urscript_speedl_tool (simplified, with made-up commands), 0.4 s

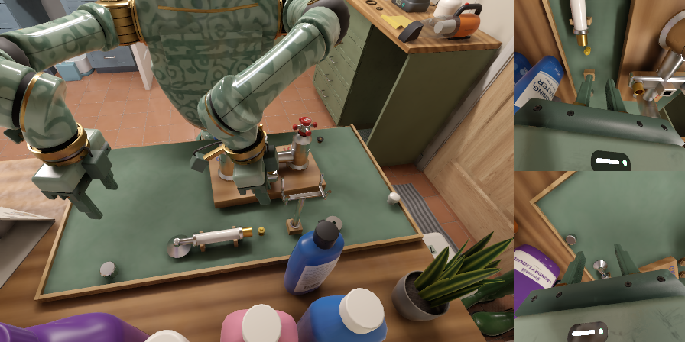R -271 402 270, 1 100 0, 7 0 100, 54. L 28 428 308, 28 96 0, 3 -1 100, 25. Base. Camera 1440, 2 76 65, 100 -3 0

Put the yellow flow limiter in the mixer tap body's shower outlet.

right: speedl(in_tool([0.000, 0.000, 0.000, 0.00, 0.00, 0.00]), a=5)
right: rq_move(129)
left: speedl(in_tool([0.023, -0.076, 0.083, -0.09, 0.06, -0.33]), a=5)
left: rq_move(198)
set_base([0.000, 0.000, 0.000])
